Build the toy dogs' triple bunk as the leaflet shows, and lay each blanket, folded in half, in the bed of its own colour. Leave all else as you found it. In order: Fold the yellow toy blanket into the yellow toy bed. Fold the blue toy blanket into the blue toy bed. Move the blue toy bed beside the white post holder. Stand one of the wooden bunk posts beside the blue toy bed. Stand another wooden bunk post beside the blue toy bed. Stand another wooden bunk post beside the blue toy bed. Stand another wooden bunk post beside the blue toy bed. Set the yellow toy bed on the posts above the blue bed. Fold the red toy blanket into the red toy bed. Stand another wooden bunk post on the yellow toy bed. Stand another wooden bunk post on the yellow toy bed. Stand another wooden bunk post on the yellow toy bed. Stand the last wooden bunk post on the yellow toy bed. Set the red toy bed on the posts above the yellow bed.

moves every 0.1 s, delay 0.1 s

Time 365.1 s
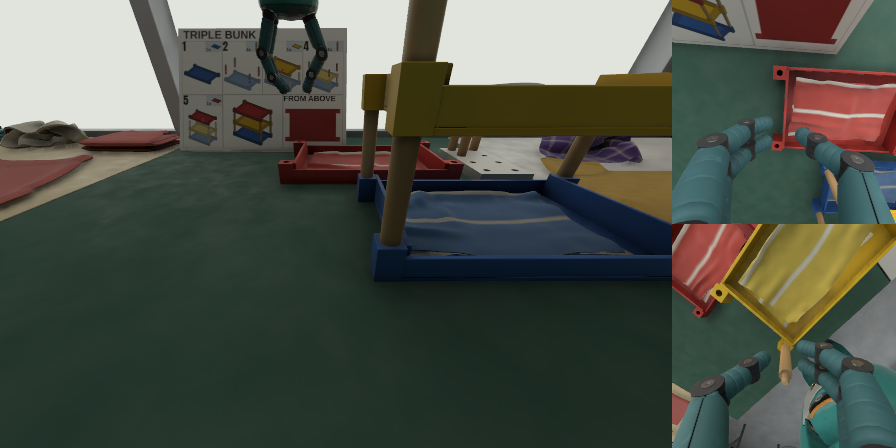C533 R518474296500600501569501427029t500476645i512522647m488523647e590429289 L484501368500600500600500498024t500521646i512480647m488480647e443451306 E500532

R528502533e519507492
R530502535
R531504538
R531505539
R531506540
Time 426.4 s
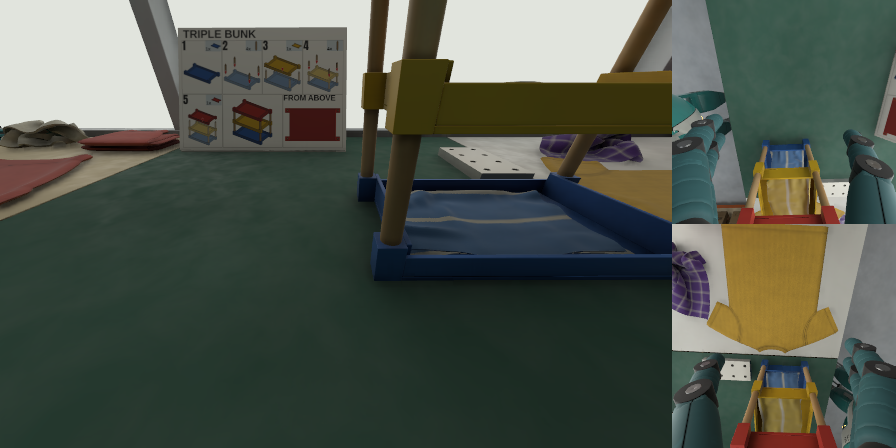C533 R628466308500600500507500400126t500425645i512574647m488574646e631436239 L463466309500600500511500599126t500576646i512426646m488426646e395420279 E500532

hold
hold
hold
hold
hold
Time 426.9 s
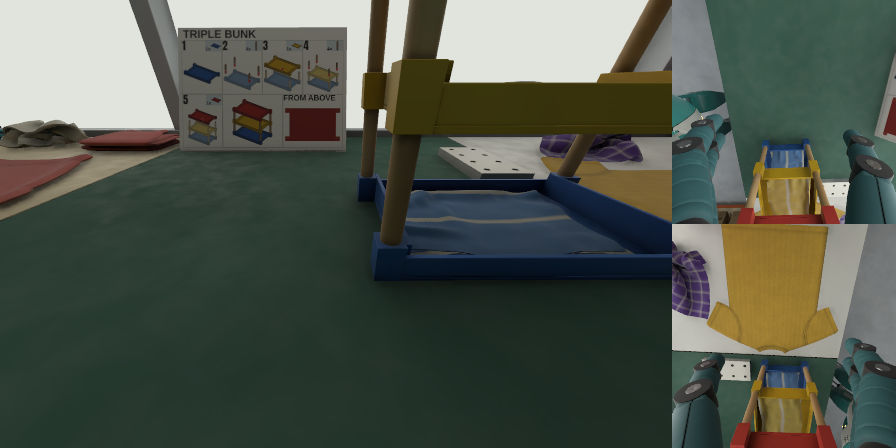C533 R627466308500600500507500400126t500425645i512574647m488574646e631436239 L463466309500600500512500599126t500576646i512426646m488426646e395420279 E500532

done
